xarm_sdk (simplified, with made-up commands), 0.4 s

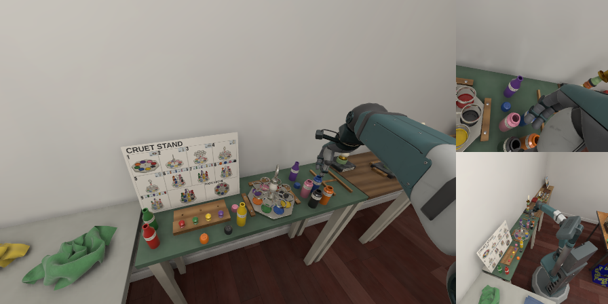R 558 107 206, -22 4 -98, 97 7 -21, 39, tips 15 20 124, 24 73 125, 6 76 125. Base. Camera 19 214 571, 74 38 -55, 46 -89 0
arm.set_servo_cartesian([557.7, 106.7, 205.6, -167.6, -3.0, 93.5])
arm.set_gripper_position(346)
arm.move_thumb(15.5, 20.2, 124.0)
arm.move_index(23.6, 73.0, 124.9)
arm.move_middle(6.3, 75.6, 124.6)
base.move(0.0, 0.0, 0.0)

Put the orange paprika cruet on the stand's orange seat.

arm.set_servo_cartesian([604.1, 52.6, 143.6, -178.0, -0.6, 92.8])
arm.set_gripper_position(381)
arm.move_thumb(14.9, 17.7, 124.5)
arm.move_index(23.6, 75.5, 125.2)
arm.move_middle(6.3, 75.1, 125.0)
